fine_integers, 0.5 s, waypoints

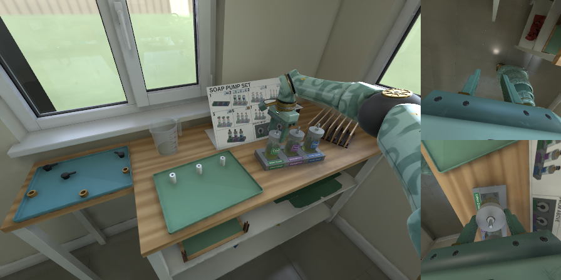R 581 -514 145, 0 0 -100, 100 -7 0, 58. L 401 403 227, 0 1 -100, -1 -100 -1, 46. Base. Head -24 37. Camera 167 -36 553, 73 -33 -60, -41 -91 0
58099,-51402,14506,22951,21381,-7,5760,40124,40284,22673,-31362,84,-75,4587,0,0,0,-4209,6477

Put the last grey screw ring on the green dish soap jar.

58044,-51366,14041,22939,21378,-1,4764,40126,40282,22667,-31365,85,-73,4587,-16,-3,-3,-4196,6476
